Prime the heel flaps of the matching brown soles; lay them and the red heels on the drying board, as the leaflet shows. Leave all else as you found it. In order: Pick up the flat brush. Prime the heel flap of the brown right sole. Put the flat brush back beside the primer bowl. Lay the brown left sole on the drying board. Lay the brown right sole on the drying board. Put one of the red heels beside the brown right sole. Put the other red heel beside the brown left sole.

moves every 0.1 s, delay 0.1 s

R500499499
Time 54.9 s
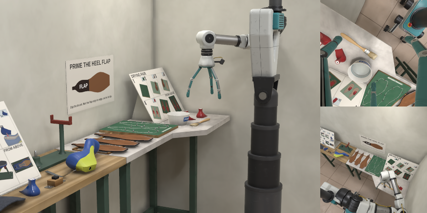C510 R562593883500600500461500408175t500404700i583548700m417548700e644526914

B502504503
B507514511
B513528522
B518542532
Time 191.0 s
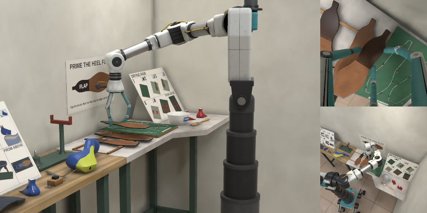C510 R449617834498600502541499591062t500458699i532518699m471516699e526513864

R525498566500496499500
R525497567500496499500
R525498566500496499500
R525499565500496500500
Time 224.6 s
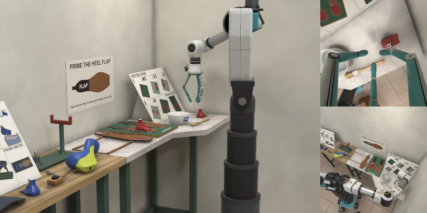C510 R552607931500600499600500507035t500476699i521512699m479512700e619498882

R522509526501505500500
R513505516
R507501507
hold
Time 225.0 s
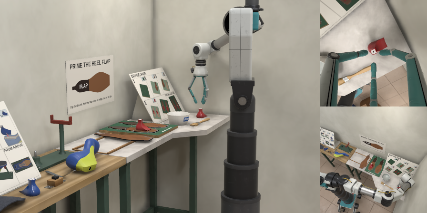C510 R559611940500600500600500502035t500476699i521512699m479512700e618500883

hold
hold
R500501498500502500500
R499505497500504500500
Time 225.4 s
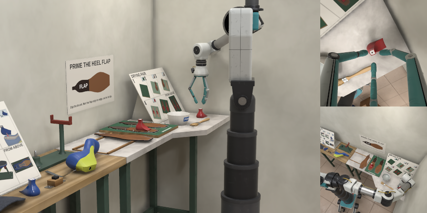C510 R559611941500600500600500502035t500476699i521512699m479512700e618500883

R499511497500506500500
R499516497500507500500
R500518497500506500500
R499518498500504500500
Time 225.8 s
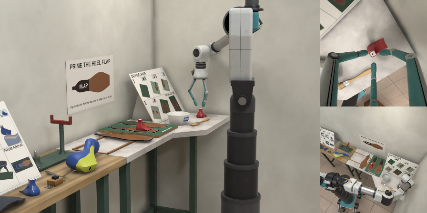C510 R559614941500600500600500496035t500476699i521512699m479512700e616500883

R500516498
R500513498
R501509498
R501505498
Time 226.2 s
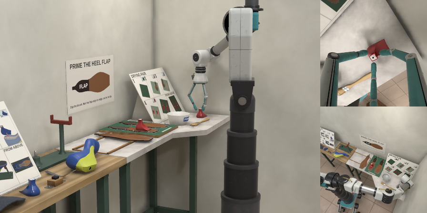C510 R559621941500600500600500493035t500476699i521512699m479512700e613501884

R501502498
hold
hold
hold
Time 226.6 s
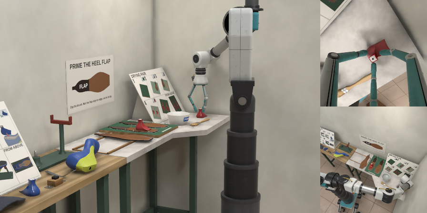C510 R559623941500600500600500493035t500476699i521512699m479512700e612502885

Rt500504501i496497501m505497500
Rt500510501i491495501m510494500
Rt500511500i490494500m511494500
Rt500503499i496497499m504497499
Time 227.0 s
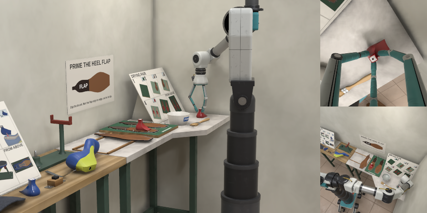C510 R559623941500600500600500493021t500483700i515509700m486508700e612502885

Rt500506497i492495496m508494496
Rt500508497i491495496m510493495
hold
hold
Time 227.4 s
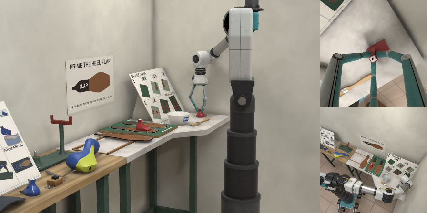C510 R559623941500600500600500493014t500486699i511506698m489507699e612502884

R500496498
R500494498
R500488498
R500481497
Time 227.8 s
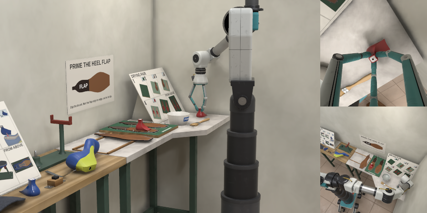C510 R559622941500600500600500493014t500486699i511506698m489507699e612502884

R499472495500502500500m508492497
R495464491500505500500
R488460484500511500500
R480460477500516500500e508498498
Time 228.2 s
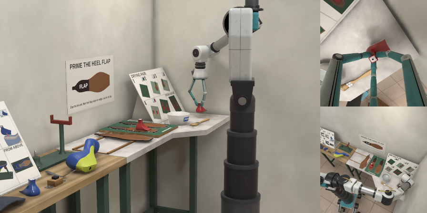C510 R558615940500600500600500491014t500486699i511506698m488507699e616500883

R472468469500520500500
R465478463499521500500
R461488458499523499500
R458494455499523499500
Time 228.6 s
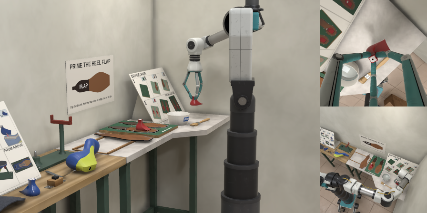C510 R548603929500600500595500467014t500486699i511506698m488507699e619498882

R457498453500523500500i494496498m510493496
R457499453500523500500
R457499453500523500500
R457498453500524500500
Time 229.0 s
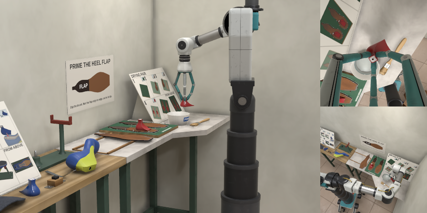C510 R535603916500600500584500446014t500486699i511506699m488507699e614499884

R457498453499524500500
R457498453499524500500
R458499453499523500500
R458499454500523500500
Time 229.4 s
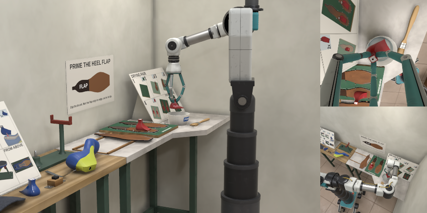C510 R518602899500600499563499423014t500486699i511506699m488507699e604501886

R457499454500523500500m509492496
R458499454500523500500
R459502455500523500500e458506501
R462507457500523500500e457508498
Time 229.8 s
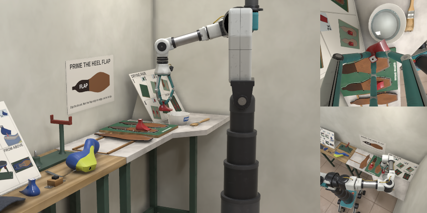C510 R504603884500600499541499409014t500486699i511506699m488507699e591505887

R467515464501522500500e461508497
R474523470501520500500e466511496
R482524479500515501500
R489519485500511501500
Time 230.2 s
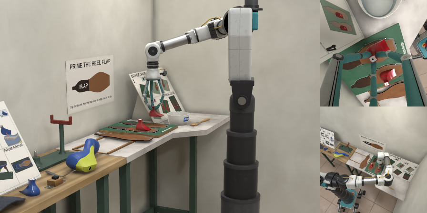C510 R492609872501600500517500401014t500486699i511506699m488507699e577507887

R494510492
hold
hold
Ri494497499m509491496
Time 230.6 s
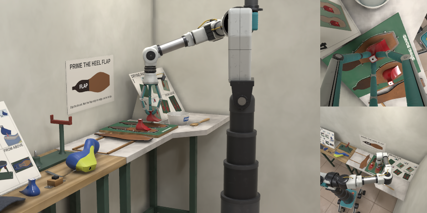C510 R490613869500600500510500400014t500486699i511506699m488507699e572509886

hold
hold
R502500499500501500500
R502502499
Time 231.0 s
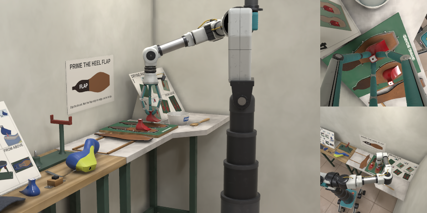C510 R490613869500600500510500400014t500485699i511506699m488506699e572509886

R503506498500502500500
R503509498
R503511498500502500500
R502510498
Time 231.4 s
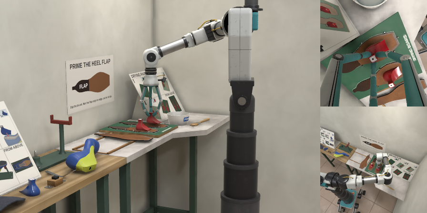C510 R491615869500600500508500400014t500485699i511506699m488506699e572510886

R501508498i495496498m510492496
R501505498501500500500
R501503499
hold
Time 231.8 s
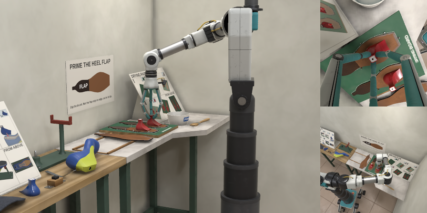C510 R491618869500600500507500400014t500485699i511506699m488506699e572511886

R501500499
hold
hold
Rt500504499i498498499m505496498
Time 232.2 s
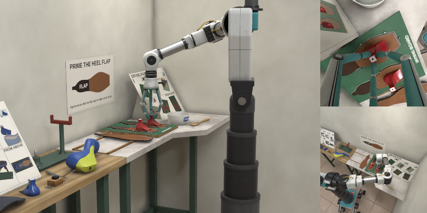C510 R491618869500600500507500400014t500485699i511506699m488506699e571511885

Rt500501500i499500500m500500501
Rt500499500i501500500m499500500
Rt500498500i501501500m498501500
Rt500498500i502501500
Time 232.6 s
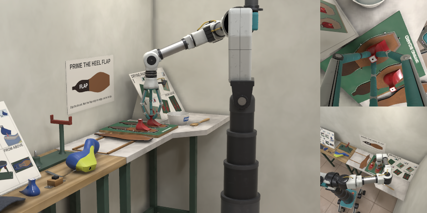C510 R491618869500600500507500400017t500484699i512507699m487507700e571511885

Rt500497500i503502500m498501500
Rt500492500i509505500m492504500
Rt500486500i513508500m488507500
Rt500483500i515509500m485509500
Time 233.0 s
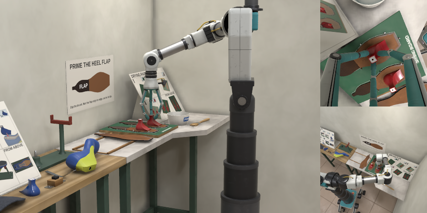C510 R491619869500600500507500400031t500477699i518510699m481510699e571511885

Rt500490500i511506500
Rt500496500
Ri502501500
R501496499
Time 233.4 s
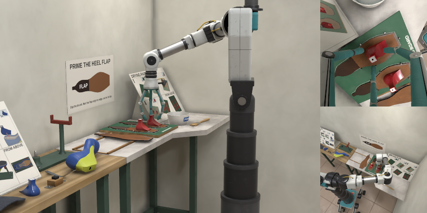C510 R491619869500600500507500400059t500464699i531518699m469518699e571511885

R501492499
R501484498
R503475497
R507466492
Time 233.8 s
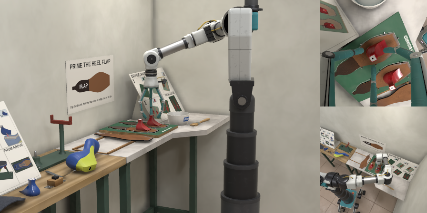C510 R491616869500600500507500400059t500464699i531518699m469518699e572511886

R515460486
R524457478
R532457472
R536457468
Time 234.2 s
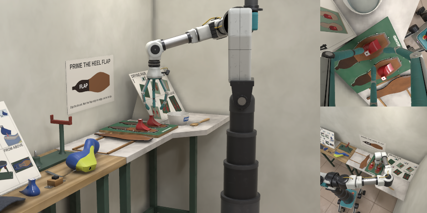C510 R496603865500600501507501400059t500464699i531518699m469518699e578507887

R537458467
R533464471
R526472477
R516482485
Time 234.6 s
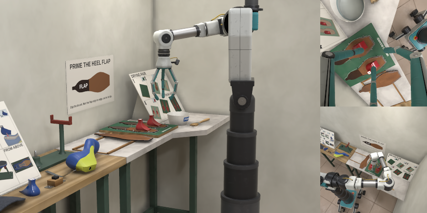C510 R508590855499600501507501400059t500464699i531518699m469518699e588504887

R508490492
hold
hold
hold
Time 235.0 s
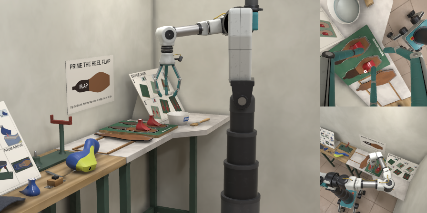C510 R510587852500600500507500400059t500464699i531518699m469518699e591503887

hold
R501499498
hold
hold
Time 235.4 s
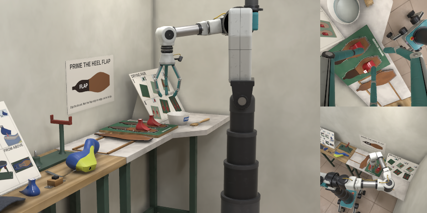C510 R511587852500600500507500400059t500464699i531518699m469518699e591503887

hold
hold
hold
hold
